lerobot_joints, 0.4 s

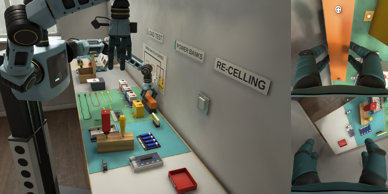R joints 152 29 -138 63 -41 108 108, 482 -279 557, 0 0 -100, 0 100 0, 112, tips 19 -66 131, 19 66 131, -19 66 131, -19 -66 131. L joints 90 57 -122 68 -81 56 -145, 533 452 73, 9 4 -99, -90 -43 -10, 35, tips 19 25 130, 19 -26 131, -19 -26 131, -19 25 130. Torso joints 817. Base. Camera 630 -996 762, -8 90 -42, 99 10 3
{"right_j1.pos": 152.5, "right_j2.pos": 28.8, "right_j3.pos": -138.0, "right_j4.pos": 62.5, "right_j5.pos": -41.2, "right_j6.pos": 107.8, "right_j7.pos": 108.3, "right_grip.pos": 100, "right_thumb_x.pos": 18.6, "right_thumb_y.pos": -65.9, "right_thumb_z.pos": 131.2, "right_index_x.pos": 18.6, "right_index_y.pos": 65.7, "right_index_z.pos": 131.2, "right_middle_x.pos": -18.6, "right_middle_y.pos": 65.7, "right_middle_z.pos": 131.2, "right_ring_x.pos": -18.6, "right_ring_y.pos": -65.7, "right_ring_z.pos": 131.2, "left_j1.pos": 89.7, "left_j2.pos": 56.9, "left_j3.pos": -121.6, "left_j4.pos": 68.2, "left_j5.pos": -81.0, "left_j6.pos": 55.6, "left_j7.pos": -144.7, "left_grip.pos": 31, "left_thumb_x.pos": 18.6, "left_thumb_y.pos": 25.2, "left_thumb_z.pos": 130.0, "left_index_x.pos": 18.6, "left_index_y.pos": -26.1, "left_index_z.pos": 130.7, "left_middle_x.pos": -18.6, "left_middle_y.pos": -26.2, "left_middle_z.pos": 130.8, "left_ring_x.pos": -18.6, "left_ring_y.pos": 25.2, "left_ring_z.pos": 130.3, "t1.pos": 817.5, "forward.pos": 0.0, "left.pos": 0.0, "turn_left.pos": 0.0}

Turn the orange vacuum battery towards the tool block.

{"right_j1.pos": 152.7, "right_j2.pos": 29.0, "right_j3.pos": -138.0, "right_j4.pos": 63.0, "right_j5.pos": -41.3, "right_j6.pos": 107.8, "right_j7.pos": 108.4, "right_grip.pos": 100, "right_thumb_x.pos": 18.6, "right_thumb_y.pos": -65.8, "right_thumb_z.pos": 131.2, "right_index_x.pos": 18.6, "right_index_y.pos": 65.7, "right_index_z.pos": 131.2, "right_middle_x.pos": -18.6, "right_middle_y.pos": 65.7, "right_middle_z.pos": 131.2, "right_ring_x.pos": -18.6, "right_ring_y.pos": -65.7, "right_ring_z.pos": 131.2, "left_j1.pos": 97.2, "left_j2.pos": 61.4, "left_j3.pos": -120.4, "left_j4.pos": 74.5, "left_j5.pos": -83.4, "left_j6.pos": 62.8, "left_j7.pos": -142.8, "left_grip.pos": 18, "left_thumb_x.pos": 18.6, "left_thumb_y.pos": -3.9, "left_thumb_z.pos": 117.0, "left_index_x.pos": 18.6, "left_index_y.pos": 17.9, "left_index_z.pos": 105.7, "left_middle_x.pos": -18.6, "left_middle_y.pos": 17.8, "left_middle_z.pos": 105.8, "left_ring_x.pos": -18.6, "left_ring_y.pos": -17.5, "left_ring_z.pos": 106.3, "t1.pos": 817.7, "forward.pos": -0.1, "left.pos": 0.1, "turn_left.pos": 0.0}
